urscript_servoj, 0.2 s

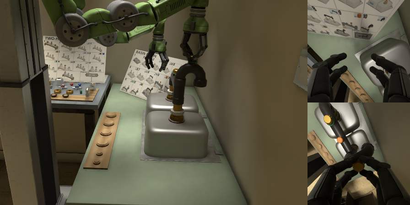R joints -21 21 71 25 110 159 157, 563 -10 407, 0 0 -100, 90 -44 0, 2, tips 19 -9 145, 18 8 146, -18 8 145, -18 -9 146. L joints 30 -15 66 58 126 140 -118, 439 404 243, 0 0 -100, 83 -56 0, 58, tips 19 37 146, 18 -37 146, -18 -37 147, -18 37 147. Torso joints 784. Base. Camera 382 -1053 637, 3 92 -38, 100 -1 5
servoj([-0.3701, 0.3657, 1.2421, 0.4303, 1.9234, 2.7761, 2.7462]) # right
rq_move(252) # right
set_thumb([0.019, -0.009, 0.145]) # right
set_index([0.018, 0.008, 0.146]) # right
set_middle([-0.018, 0.008, 0.145]) # right
set_ring([-0.018, -0.009, 0.146]) # right
servoj([0.5251, -0.2584, 1.1522, 1.0123, 2.1996, 2.4462, -2.0606]) # left
rq_move(137) # left
set_thumb([0.019, 0.037, 0.146]) # left
set_index([0.018, -0.037, 0.146]) # left
set_middle([-0.018, -0.037, 0.147]) # left
set_ring([-0.018, 0.037, 0.147]) # left
set_torso([0.784])
set_base([0.000, 0.000, 0.0000])

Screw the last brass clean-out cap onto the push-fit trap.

servoj([-0.3712, 0.3596, 1.2449, 0.4386, 1.9235, 2.7752, 2.7484]) # right
rq_move(255) # right
set_thumb([0.019, -0.010, 0.144]) # right
set_index([0.018, 0.006, 0.143]) # right
set_middle([-0.018, 0.007, 0.144]) # right
set_ring([-0.018, -0.006, 0.144]) # right
rq_move(138) # left
set_middle([-0.018, -0.038, 0.147]) # left
set_base([0.000, 0.000, 0.0001])
